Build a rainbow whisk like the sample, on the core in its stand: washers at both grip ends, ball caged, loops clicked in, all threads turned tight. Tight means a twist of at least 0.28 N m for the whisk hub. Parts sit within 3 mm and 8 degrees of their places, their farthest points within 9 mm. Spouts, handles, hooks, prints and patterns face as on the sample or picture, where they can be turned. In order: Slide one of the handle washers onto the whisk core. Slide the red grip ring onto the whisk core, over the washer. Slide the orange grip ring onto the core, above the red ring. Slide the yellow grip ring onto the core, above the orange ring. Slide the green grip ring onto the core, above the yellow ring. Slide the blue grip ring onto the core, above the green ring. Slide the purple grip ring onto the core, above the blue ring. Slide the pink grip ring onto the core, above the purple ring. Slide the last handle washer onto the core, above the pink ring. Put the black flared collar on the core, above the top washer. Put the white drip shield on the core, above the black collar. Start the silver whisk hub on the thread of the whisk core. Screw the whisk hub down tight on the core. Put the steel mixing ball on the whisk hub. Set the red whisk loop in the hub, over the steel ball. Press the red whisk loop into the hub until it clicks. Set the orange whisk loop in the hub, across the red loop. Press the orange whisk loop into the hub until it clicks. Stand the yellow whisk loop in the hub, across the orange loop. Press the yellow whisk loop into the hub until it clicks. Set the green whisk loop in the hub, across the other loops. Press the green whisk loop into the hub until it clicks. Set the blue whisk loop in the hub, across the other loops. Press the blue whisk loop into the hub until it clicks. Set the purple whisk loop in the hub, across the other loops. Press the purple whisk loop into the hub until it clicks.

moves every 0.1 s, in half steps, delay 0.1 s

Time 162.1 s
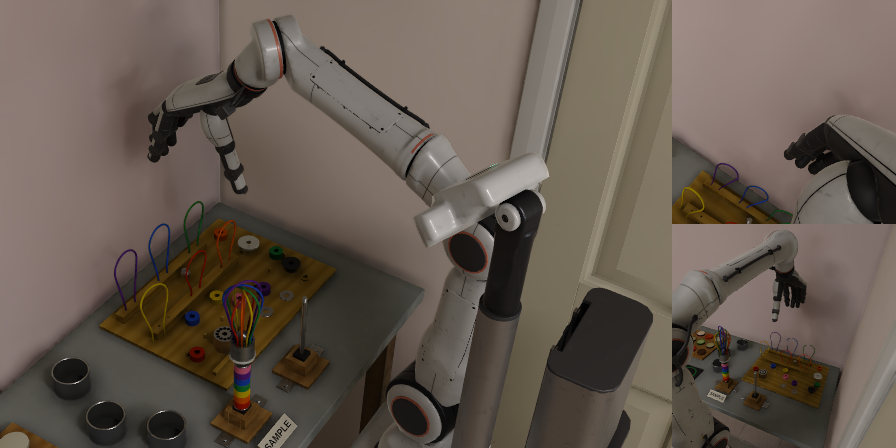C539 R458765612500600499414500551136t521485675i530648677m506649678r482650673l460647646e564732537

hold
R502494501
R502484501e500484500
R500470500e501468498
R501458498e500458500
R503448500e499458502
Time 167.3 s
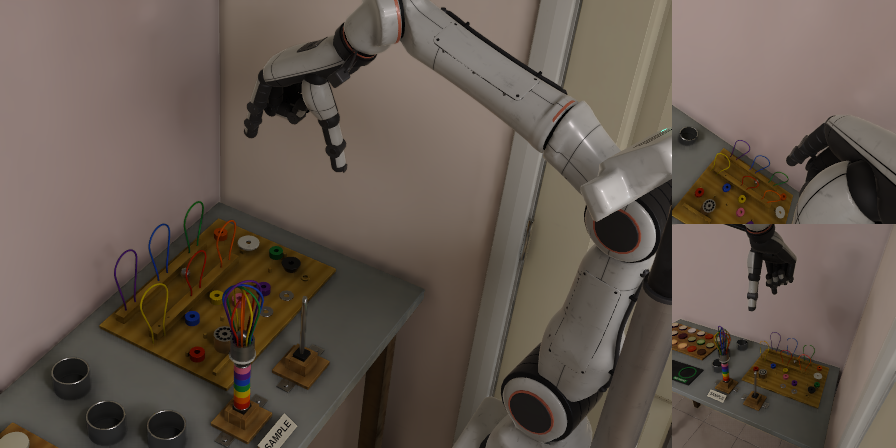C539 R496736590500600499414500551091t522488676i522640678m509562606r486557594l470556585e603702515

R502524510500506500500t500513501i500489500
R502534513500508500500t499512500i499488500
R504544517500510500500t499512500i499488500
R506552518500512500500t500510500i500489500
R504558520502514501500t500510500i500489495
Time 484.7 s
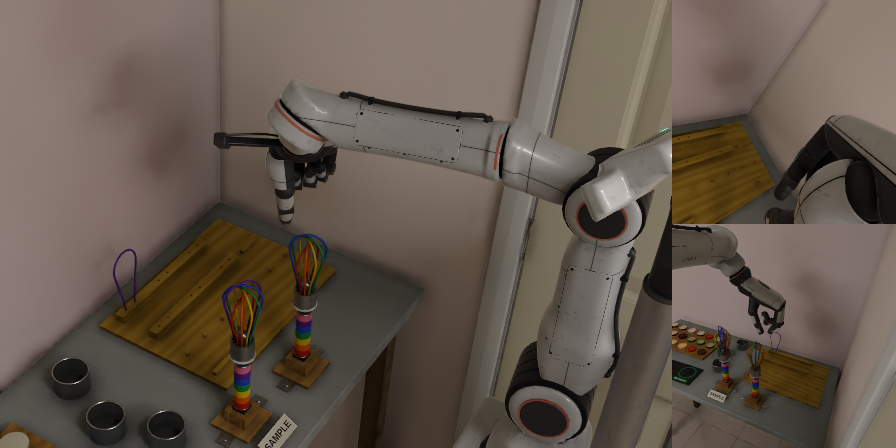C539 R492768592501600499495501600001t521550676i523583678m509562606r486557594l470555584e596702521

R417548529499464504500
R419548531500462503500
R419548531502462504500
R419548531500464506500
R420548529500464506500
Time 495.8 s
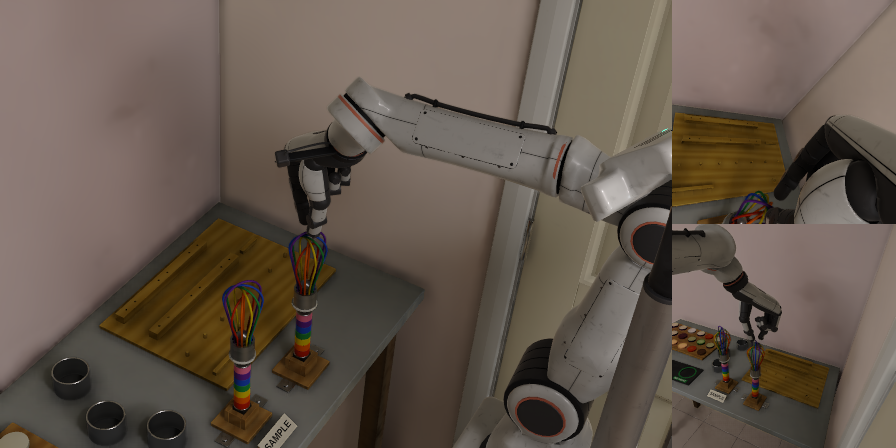C539 R504767583503600491463510592002t521550677i523583678m509563604r486557593l469557582e612704513

R492504528478500492500m500499502
R494512519488500495500m500500501
R499516507l500499501
R502516501498500499500
R503516500500500500500
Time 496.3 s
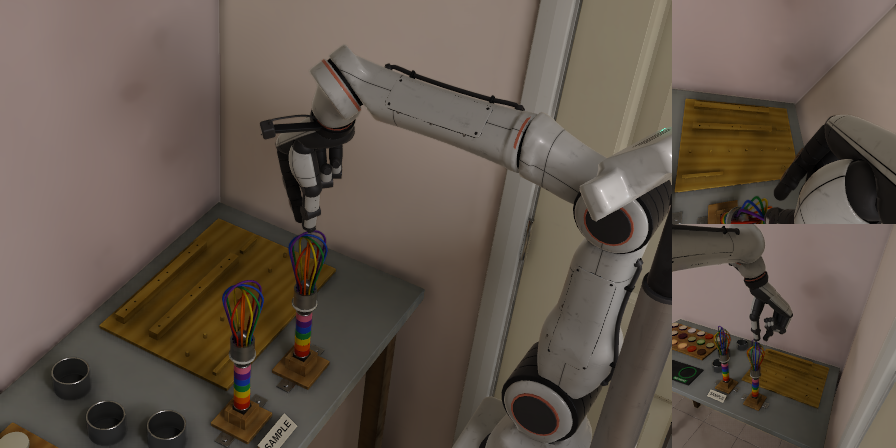C539 R502769588509597477464525590002t521550677i523583678m509562606r486557593l469556584e600702518

R502518501
Rl501500500
hold
R501518498t501502500
hold
Rt502500500i500503500
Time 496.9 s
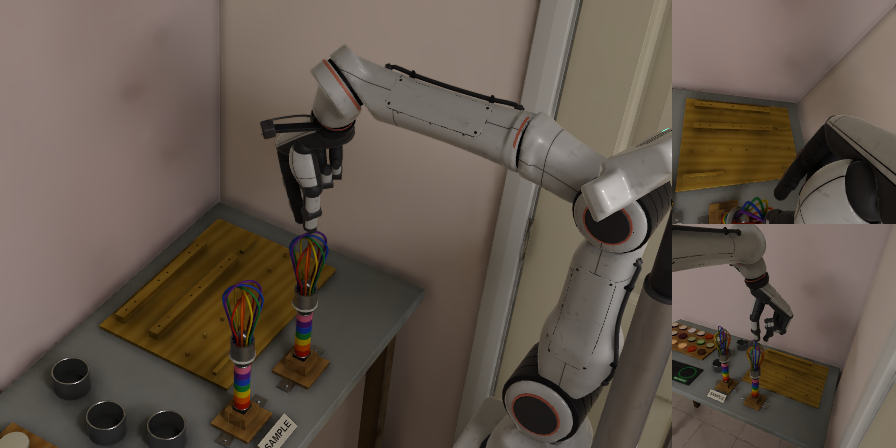C539 R502769588509597476464525590003t520548677i523583678m509562606r486557593l470555585e599702519

R503510497507500501500t502493500i499508500
R504498495512500505500t502486500i499513500
R505476494519500508500t502479499i499517500
R506452492525500511500t501475499i499518500
R512442486526500509500t499483500i499517500
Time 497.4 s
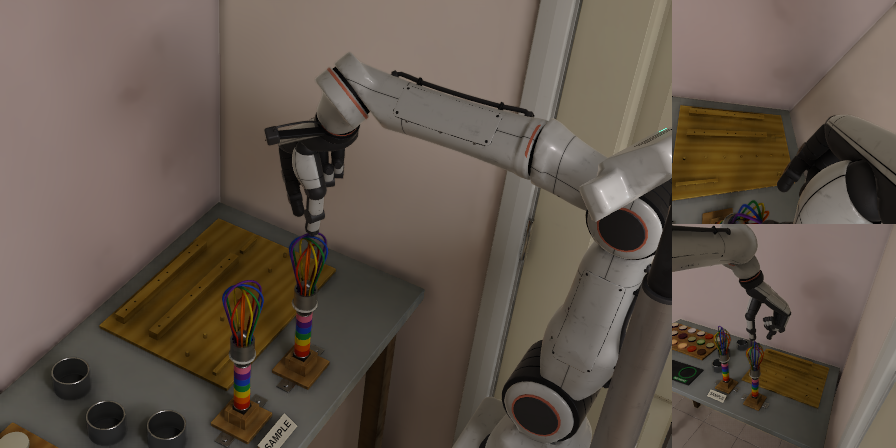C539 R502766588505599486463515592028t523531676i522599678m509562606r486557593l470555585e604702516

R521446478520500507500t499493500
R538450462512500505500
R554450446506500502500t499501500
R562454440
R559460443
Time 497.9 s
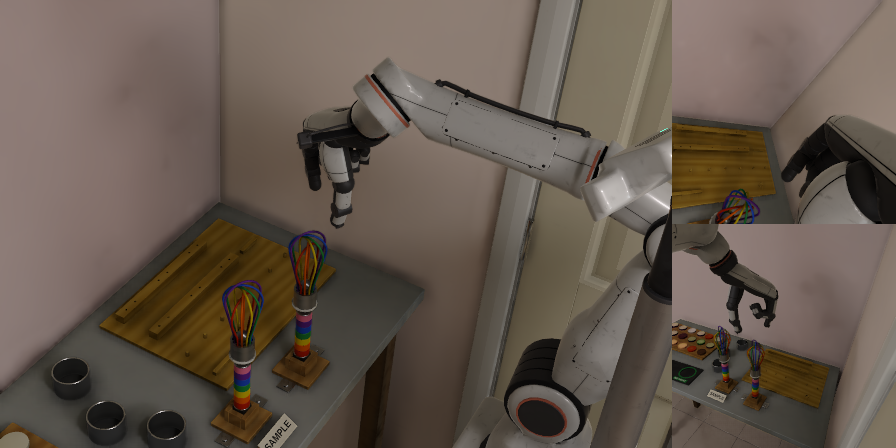C539 R512752579499600500463500593047t522519676i521613678m509562606r486557593l470555585e620706510

R544472458
R526484475
R512494489
hold
hold
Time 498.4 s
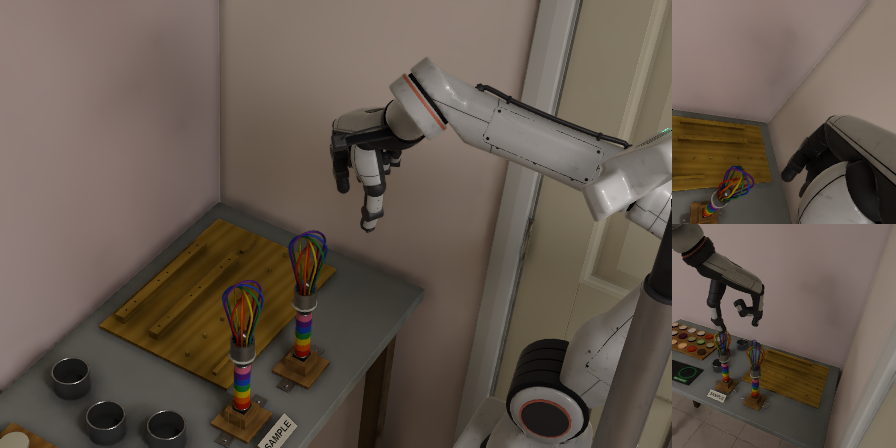C539 R520747570499600500463500593047t521519676i521613678m509562606r486557593l470555585e631711509

hold
R499500502500500500500
hold
hold
R502500501
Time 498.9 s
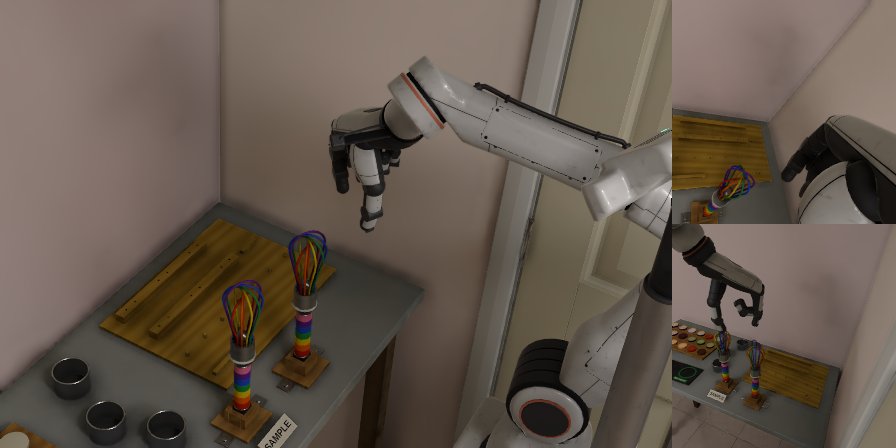C539 R520747571500600499463500593047t521519676i521613678m509562606r486557593l470555585e631710509

hold
hold
hold
hold
hold
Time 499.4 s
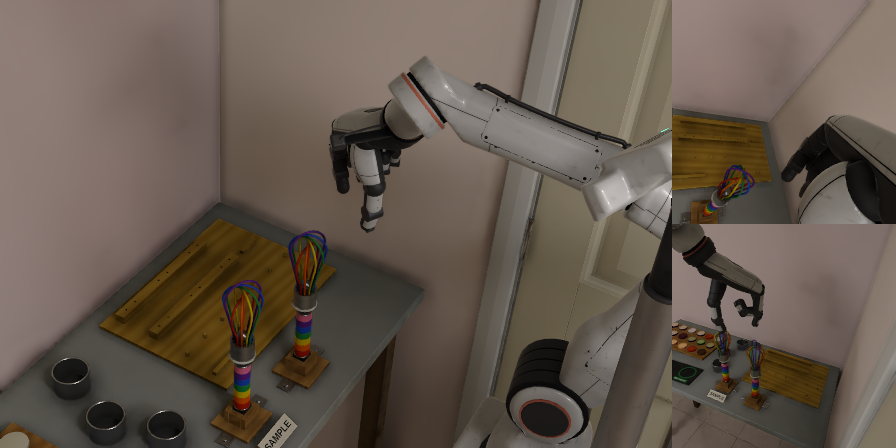C539 R520747571500600499463501593047t521519676i521613678m509562606r486557593l470555585e631710509

done
